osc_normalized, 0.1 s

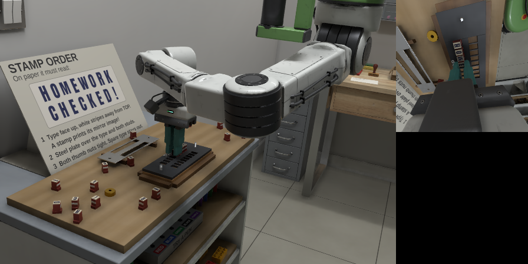R 670 160 65, 0 0 -100, -100 0 0, 13. Base. Camera 184 1010 487, 42 -84 -35, -88 -47 7

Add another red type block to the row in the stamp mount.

[0.000, 0.000, 0.000, 0.000, 0.000, 0.000, 0.41, 0.000, 0.000, 0.000]
